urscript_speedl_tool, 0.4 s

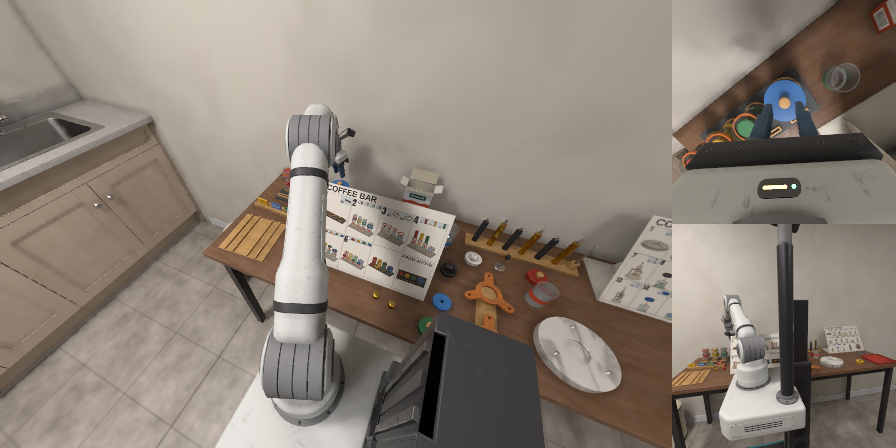R 14 578 832, 20 97 16, 59 1 -81, 32. Base. Head -66 47. Camera 757, 0 73 68, 100 0 0

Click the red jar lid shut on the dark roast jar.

speedl(in_tool([0.095, 0.110, -0.163, 0.00, 0.03, 0.01]), a=5)
rq_move(181)
set_base([0.000, 0.000, 0.000])
set_head([0.00, 0.00])
